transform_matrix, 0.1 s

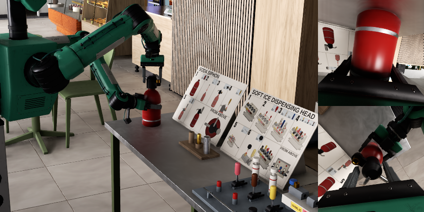R 687 -32 1025, 0 0 -100, -80 60 0, 64. L 696 -29 901, 96 3 -26, -3 100 0, 89. Base. Camera -663 -1929 1624, 56 77 -30, 81 -59 1
right matrix: -0.598 -0.801 -0.003 0.687 -0.801 0.598 0.002 -0.032 0.000 0.003 -1.000 1.025; gripper: 0.064
left matrix: -0.264 -0.026 0.964 0.696 -0.002 1.000 0.026 -0.029 -0.964 0.005 -0.264 0.901; gripper: 0.089
base: 0.000 0.000 0.000

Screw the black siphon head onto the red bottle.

right matrix: -0.590 -0.807 -0.004 0.687 -0.807 0.590 0.002 -0.031 0.001 0.004 -1.000 1.057
left matrix: -0.263 -0.026 0.964 0.696 -0.003 1.000 0.026 -0.029 -0.965 0.004 -0.263 0.902; gripper: 0.079
